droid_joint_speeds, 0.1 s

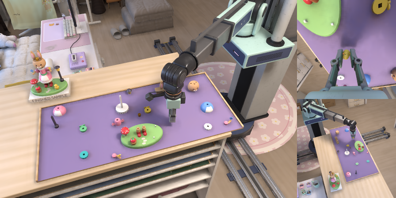R joints -37 93 129 129 0 -93 52, 623 428 891, 0 0 -100, -26 -96 0, 19. Torso joints 591. Base. Camera 879 1042 1669, -17 -68 -71, -96 29 -4

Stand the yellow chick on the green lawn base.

[0.04, 0.02, 0.074, 0.074, 0.07, -0.07, -1.40, 1.00, 0.000, 0.000, 0.000, 0.00]
